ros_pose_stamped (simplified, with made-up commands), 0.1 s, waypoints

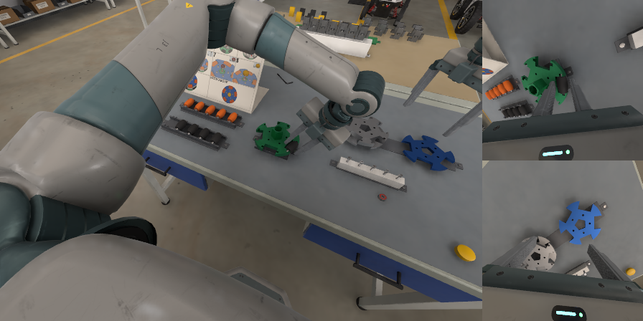R 777 -253 137, 0 0 -100, -70 -72 0, 128. L 570 72 51, 12 38 -91, -28 -87 -40, 35. Base. Camera 123 32 525, 54 27 -80, 45 -89 0
right_pose: {position: {x: 0.7773, y: -0.2533, z: 0.1367}, orientation: {x: -0.927, y: 0.376, z: 0.000, w: 0.002}}
right_gripper: {position: 0.1280}
left_pose: {position: {x: 0.5697, y: 0.0722, z: 0.0510}, orientation: {x: -0.966, y: 0.154, z: -0.032, w: 0.204}}
left_gripper: {position: 0.0351}
base: {forward: 0.0000, left: 0.0000, turn_left: 0.000}

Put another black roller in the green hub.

right_pose: {position: {x: 0.7776, y: -0.2536, z: 0.1364}, orientation: {x: -0.928, y: 0.372, z: 0.000, w: -0.002}}
left_pose: {position: {x: 0.5699, y: 0.0713, z: 0.0538}, orientation: {x: -0.966, y: 0.154, z: -0.031, w: 0.207}}
base: {forward: -0.0008, left: 0.0000, turn_left: 0.001}
